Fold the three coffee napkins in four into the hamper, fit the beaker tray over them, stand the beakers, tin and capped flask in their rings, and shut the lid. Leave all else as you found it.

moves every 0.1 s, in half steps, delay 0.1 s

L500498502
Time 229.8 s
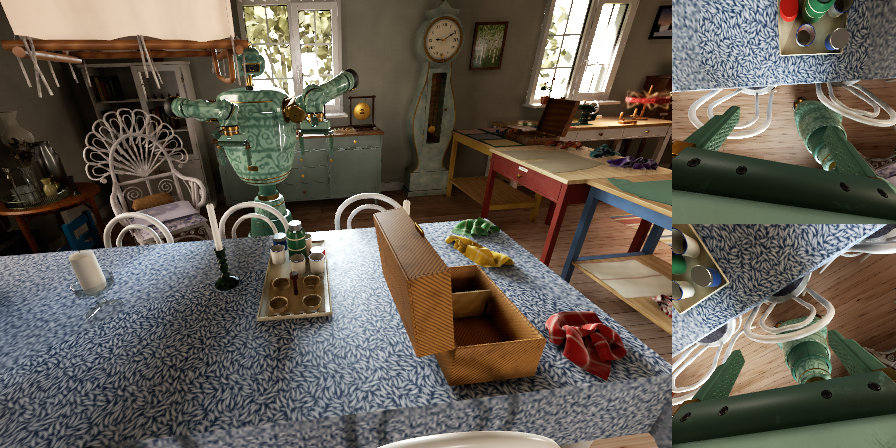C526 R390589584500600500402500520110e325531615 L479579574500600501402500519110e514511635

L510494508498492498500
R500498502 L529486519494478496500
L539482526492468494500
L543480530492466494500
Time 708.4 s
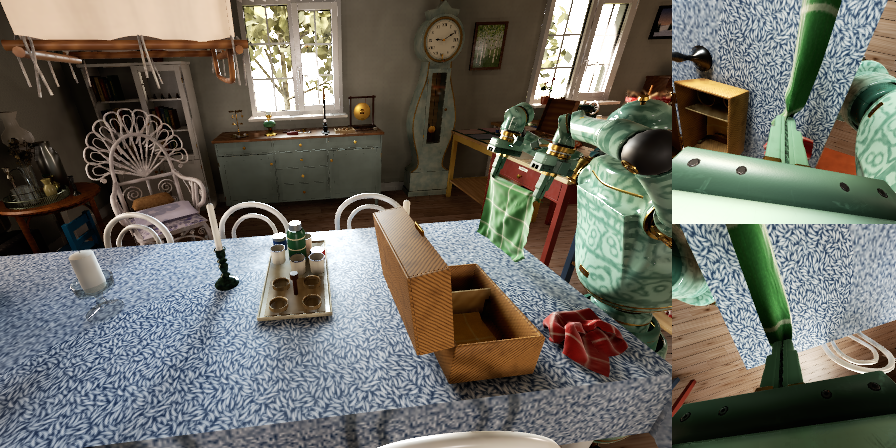C526 R649596543478597498403478491002e693571602 L654596481477597497597523508002e660543410

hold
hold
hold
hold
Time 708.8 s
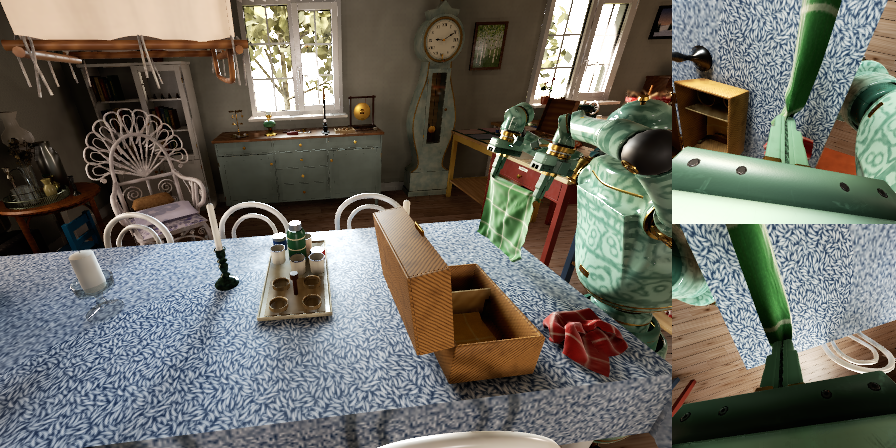C526 R649596543478597498403478491002e693571602 L654596481477597497597523508002e660543410

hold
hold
R516506501 L516508501
R530512503 L530516505
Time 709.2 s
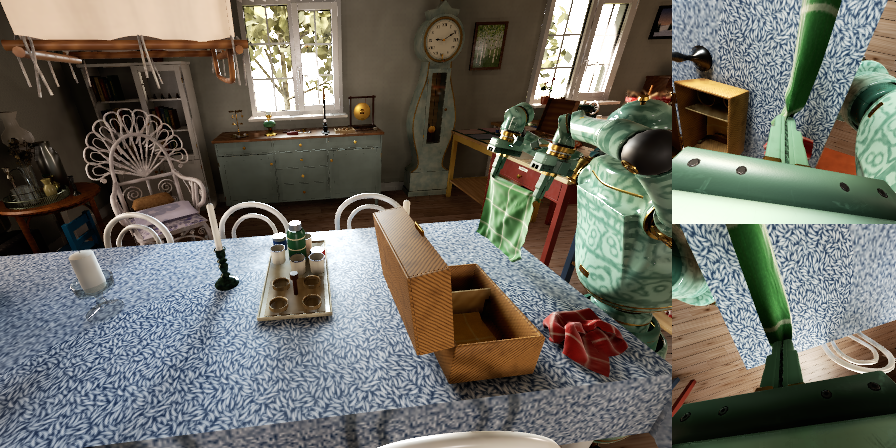C526 R650596543478598498403478491002e693571603 L655597481477597497597523508002e660542411

R536514502 L536518506502500500500
R534514502 L532516505
R522518501 L520518501
R512518499 L512520501500500496500
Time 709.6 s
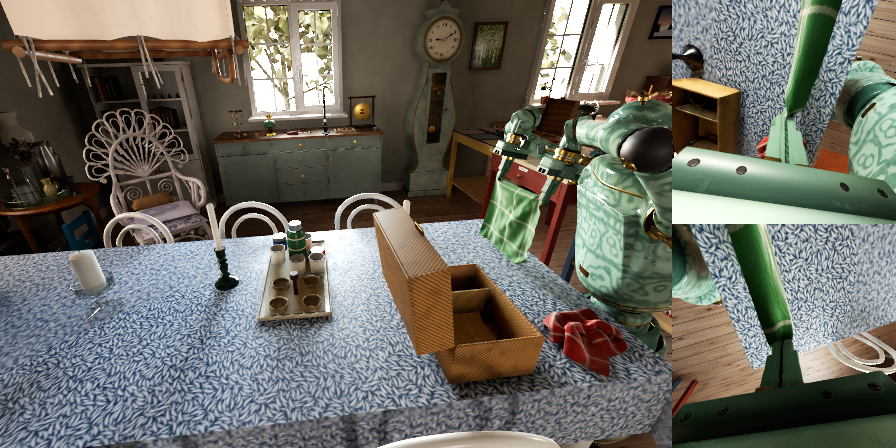C526 R656599544477597498403477491002e696572605 L661600482477597498597523508002e660542412

R506520500500500498500 L506520500
R502520500500500496500 L502520500
R492524498500500496500 L490524498502500496500
R480528497502500494500 L480528497502500494500
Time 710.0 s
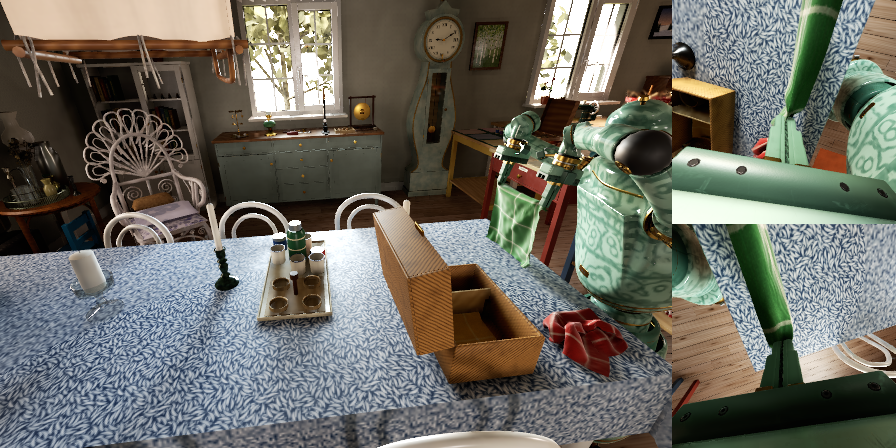C526 R657604544479598498403479492002e697574606 L662605482479598498597521508002e659543413

R472530497502500494500 L472530497502498494500
R472530497500500494500 L472530497500500494500
R474528497500500494500 L474528497500500494500
R474528497502498496500 L474528497502500496500
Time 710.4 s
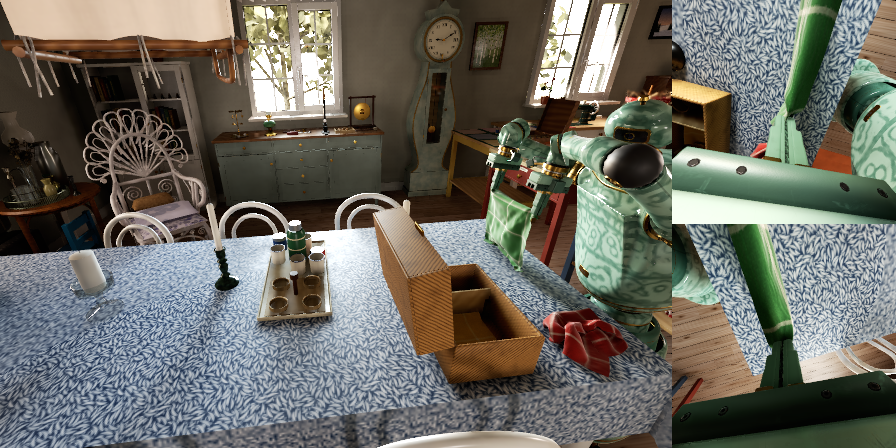C526 R651610543484599498402484492002e693578605 L656611482485599498598516509002e654550412

R472530495502500496500e475528487 L470530495502500494500
R470532495500500494500 L468530495502500494500
R468532495500500492500 L468532495500500494500
R468530497502500494500 L468532497500500494500
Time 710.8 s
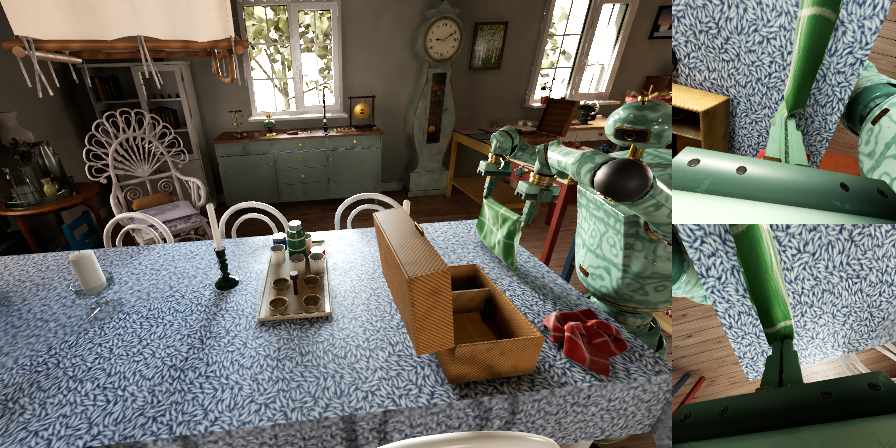C526 R644617543489599499401489491002e687584602 L650618481489599499599511509002e649557410

R468530497502500494500 L468530497502500494500
R468530495502500494500 L468530495502500492500
R468530495500500494500 L468530495502500492500
R468532495500500494500 L468530495502500494500
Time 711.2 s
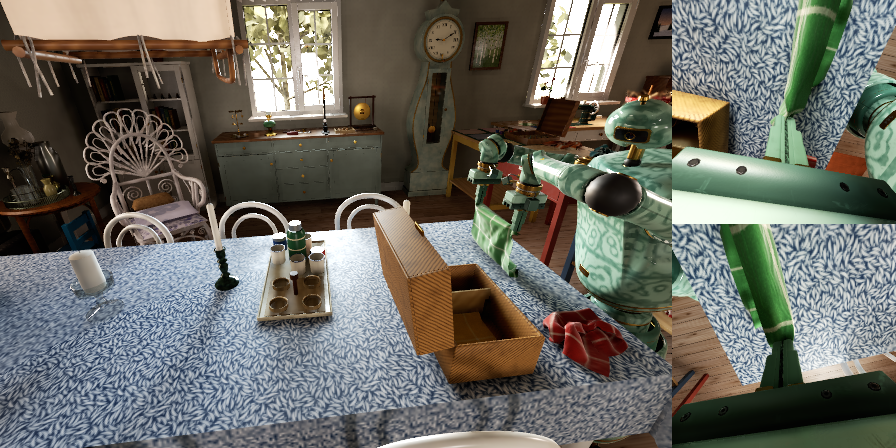C526 R636625542495600500401495491002e681589597 L642626480496600500600504509002e645566408

R470530497500500494500 L468530497502500494500
R470530497502500494500 L468530497500500494500
R468530495 L468530495500498496500e488536503
R466530496 L468530495
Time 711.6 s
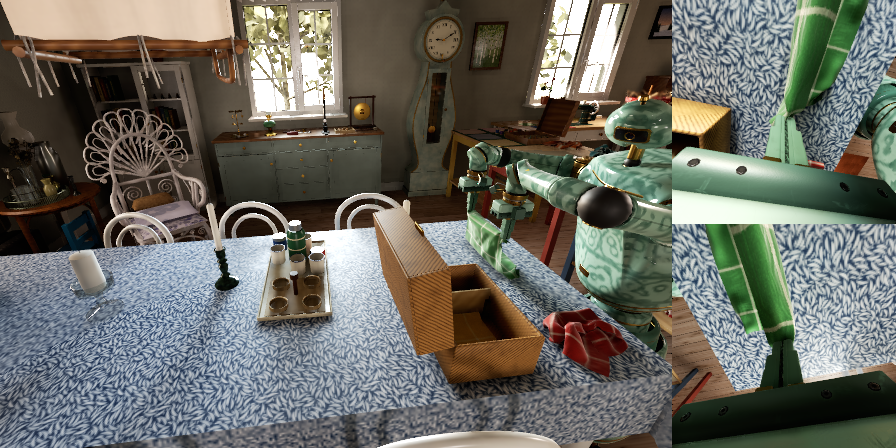C526 R630631541500600500400500491002e678592594 L635632480500600500600500509002e643571408

R466528496 L466528496
R468526495 L466526496
R468526495 L466528498
R468528495 L468528497
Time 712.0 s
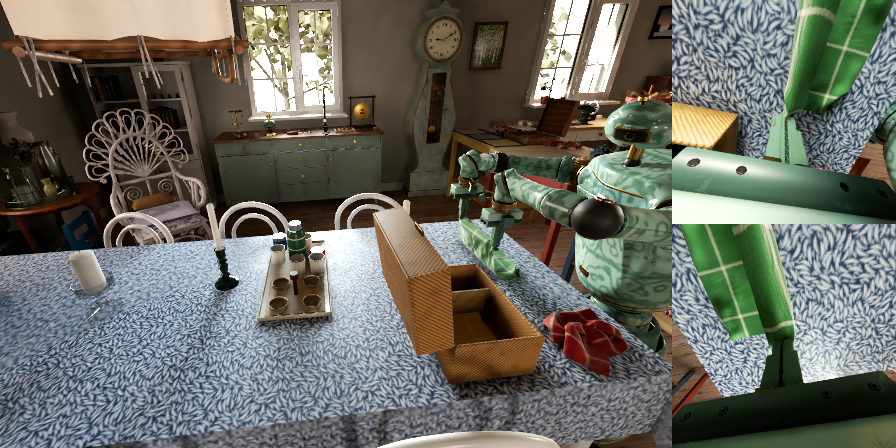C526 R623638541500600500400500491002e674597590 L628638479500600500600500509002e641578408

R468530497 L468528495
R466528496 L466528496
R466526496 L466528498
R470524497 L470526497
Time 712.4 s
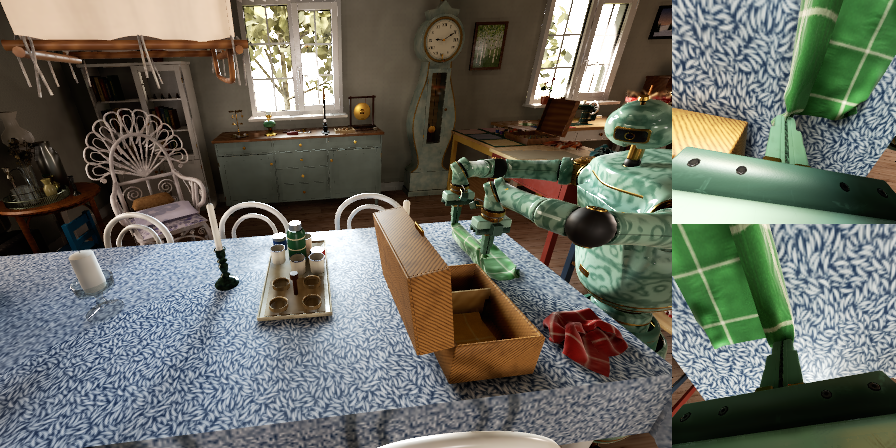C526 R615644540500600500400500491002e671602585 L620645478500600500600500509002e640583409

R482516499 L482516499
hold
L502498500
hold
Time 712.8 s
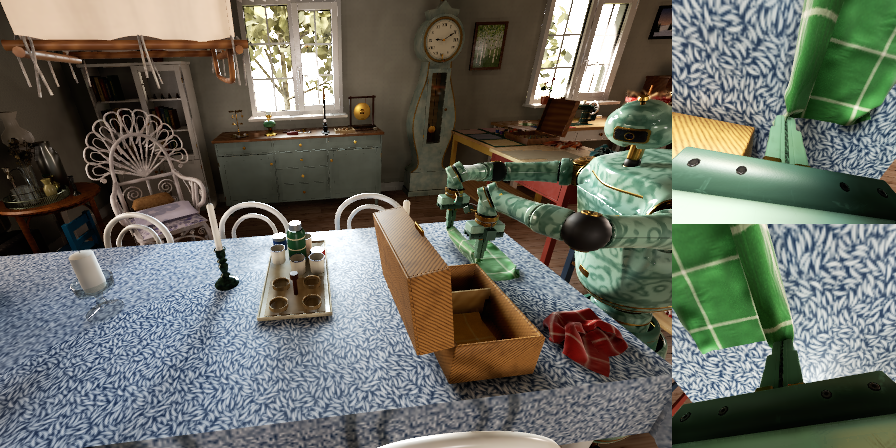C526 R612647540500600500400500491002e669604581 L617648478500600500600500509002e640587410

hold
hold
hold
R516498501498500504500 L518496501500500504500
R530496503498500508500 L534494500498500508500
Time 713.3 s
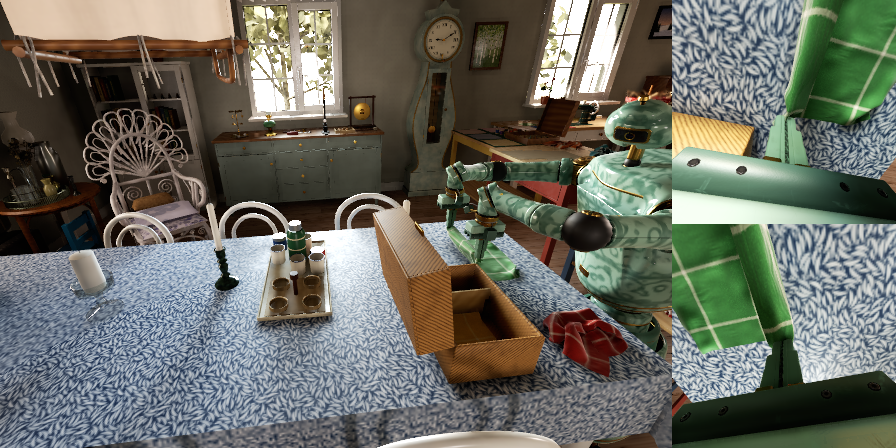C526 R613647540499600500400498491002e670605583 L618648478499600500600501509002e640586409

R536496506498500508500 L540494502498500510500
R536496506498500508500e523512531 L540494502498500508500
R534502504498500508500 L536502500498500508500
R534508504500500508500 L536506502498500508500
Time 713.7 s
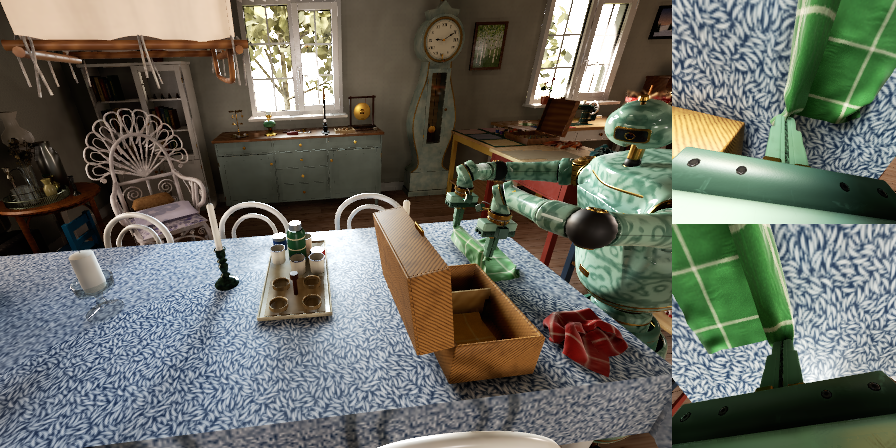C526 R619646541492600499401492491002e674606589 L625647479493600499599507509002e640584408

R534510504500500508500 L534510502498500508500
R534510502498500508500 L534510502500500508500
R534510502498498508500 L534510504500500508500
R534510502498500508500 L534510502498500508500
